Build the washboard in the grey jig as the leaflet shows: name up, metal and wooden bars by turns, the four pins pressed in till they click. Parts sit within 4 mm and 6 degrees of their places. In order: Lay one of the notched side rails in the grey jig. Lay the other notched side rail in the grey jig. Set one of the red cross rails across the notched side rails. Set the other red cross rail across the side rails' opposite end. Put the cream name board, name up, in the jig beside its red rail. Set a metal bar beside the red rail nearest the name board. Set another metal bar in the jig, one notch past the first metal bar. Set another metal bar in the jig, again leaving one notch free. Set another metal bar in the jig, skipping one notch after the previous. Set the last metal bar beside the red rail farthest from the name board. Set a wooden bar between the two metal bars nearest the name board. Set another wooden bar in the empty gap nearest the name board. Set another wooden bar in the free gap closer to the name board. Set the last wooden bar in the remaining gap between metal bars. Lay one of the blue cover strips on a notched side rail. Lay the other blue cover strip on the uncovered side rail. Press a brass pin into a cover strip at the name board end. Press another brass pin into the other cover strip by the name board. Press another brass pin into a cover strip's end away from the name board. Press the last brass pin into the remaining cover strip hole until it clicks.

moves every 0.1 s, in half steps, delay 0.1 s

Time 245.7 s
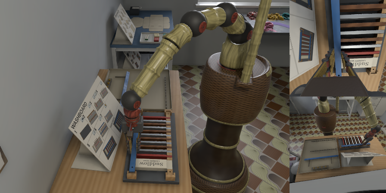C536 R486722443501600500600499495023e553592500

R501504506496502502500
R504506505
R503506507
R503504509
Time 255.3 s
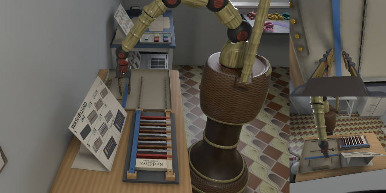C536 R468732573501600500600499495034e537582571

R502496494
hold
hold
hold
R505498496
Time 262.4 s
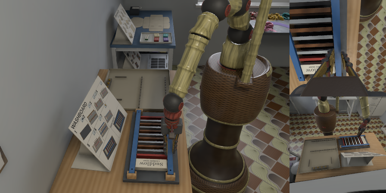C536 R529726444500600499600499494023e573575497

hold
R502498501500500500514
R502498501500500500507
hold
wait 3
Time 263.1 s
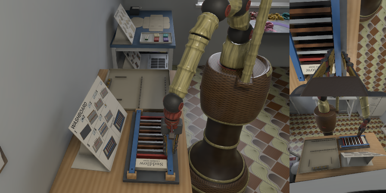C536 R529726443501600500600499494029e573575497

hold
hold
R501478506
R497458515500498500494
R486448539499494502500
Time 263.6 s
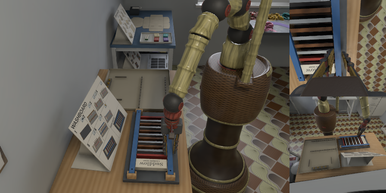C536 R528725444501600500600499494030e573574497

R476458568500488500500
R463472595500482500504
R452486610502476501500
R448494617502472501500
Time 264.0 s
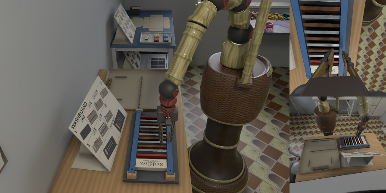C536 R523716457500600499600500502027e571566507

R445496617503468499500
R442496618502464501500
R441496617502462501500
R437496615502460501500
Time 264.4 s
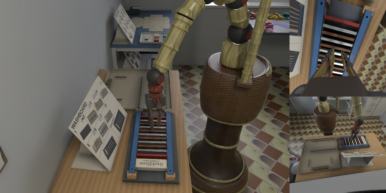C536 R510716481501600499597500526024e564563520

R435496615502458501500
R433496614503456502500
R430496612503456502500
R429496609502456501500
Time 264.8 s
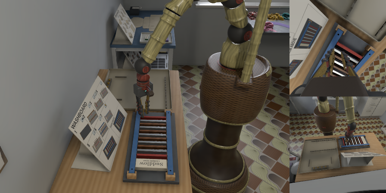C536 R496716506501600499584500554024e557564533

R429496609502454501500
R425496608502454501500
R423496607503456502500
R423496607503458502500
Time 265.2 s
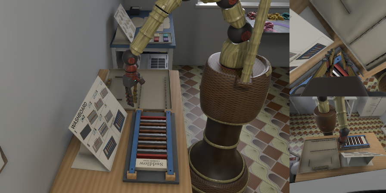C536 R480716529502600499562500579024e548567546

R423496605502460501500
R421496603502462501500
R419496602501462503500
R419496602501466503500
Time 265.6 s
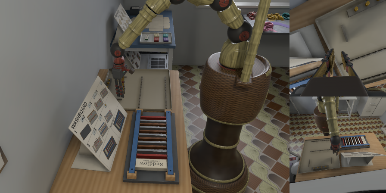C536 R463716551502600499536500593024e540575558

R419498600503470502500
R423508593503474502500
R430518583501478503500
R445530564501486503500
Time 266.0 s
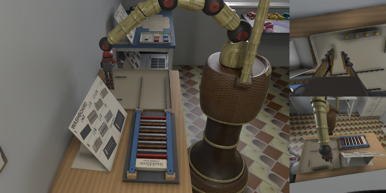C536 R445717572502600500513500599024e531587569

R461538544501492503500
R480538523
R494528508
R502512501
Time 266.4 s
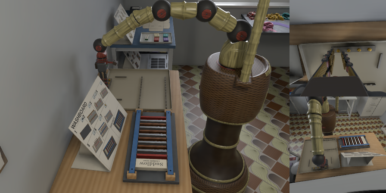C536 R435725582502600499505500600024e526601575

R503502499502500501500
hold
hold
R504502501
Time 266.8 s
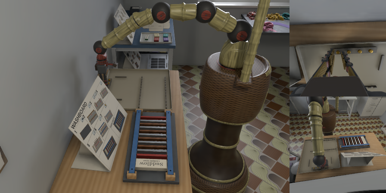C536 R435727583501600500505500600024e525603575

R504508501499500502500
R504514501
R504512501
R502508501
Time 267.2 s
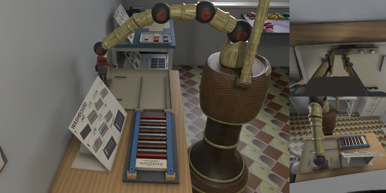C536 R435729583501600500505500600024e525604575

R502502501
hold
R504496501500500500476
hold
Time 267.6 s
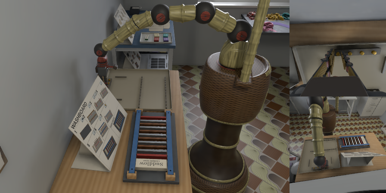C536 R435731583501600500505500600024e525605575

hold
hold
hold
hold
hold
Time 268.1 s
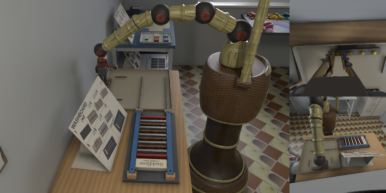C536 R435731582501600500505500600018e525606575

hold
hold
hold
hold
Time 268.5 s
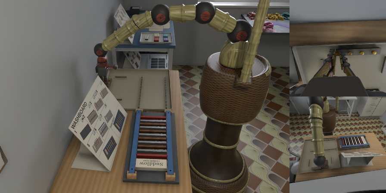C536 R435731583501600500505500600011e525606575

hold
hold
hold
R504494501
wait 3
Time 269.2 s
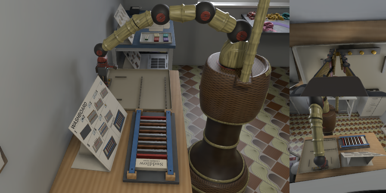C536 R435731583501600500505500600011e525605575

R503472499
R507448497
R519426486
R537422470
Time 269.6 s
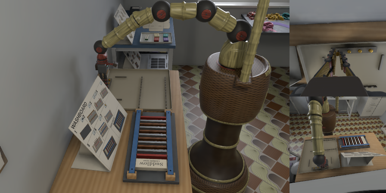C536 R436725582500600500505500600011e526601575

R560432444
R578448423
R589470408
R590482402
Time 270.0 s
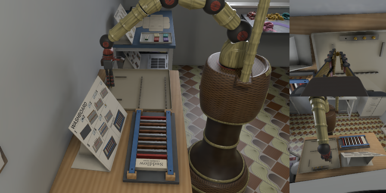C536 R449712569500600500505500600011e534582568

R590494399
R585498395
R582498392
R579498389
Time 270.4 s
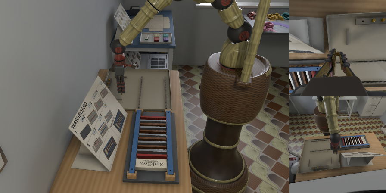C536 R467711546500600501505499600011e543570557

R576496387
R573498385
R565496382
R560498379
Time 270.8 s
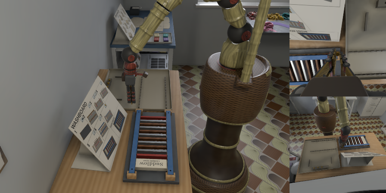C536 R483711522500600501505499600011e551564544

R552498376
R546496374
R537496370
R529496368
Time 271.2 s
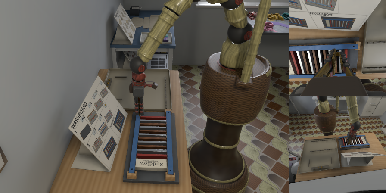C536 R493711495501600501505499600011e557564530

R520496366
R511496365
R501496366
R494496366
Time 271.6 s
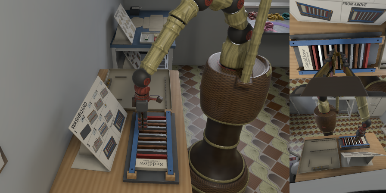C536 R497711467501600501505498600011e559569515

R483496368
R474496370
R466498378
R464504389
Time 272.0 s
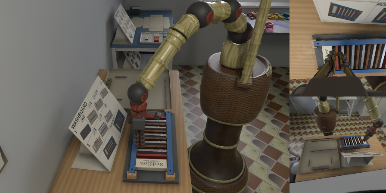C536 R492711438501600502505498600011e558582500

R466512410
R471518432
R481524463
R493524486
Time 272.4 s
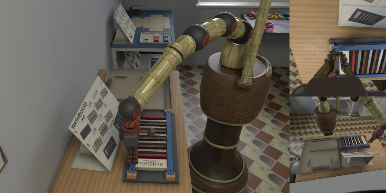C536 R485715420501600501505498600011e554603490

R499514497
hold
R502496504
hold
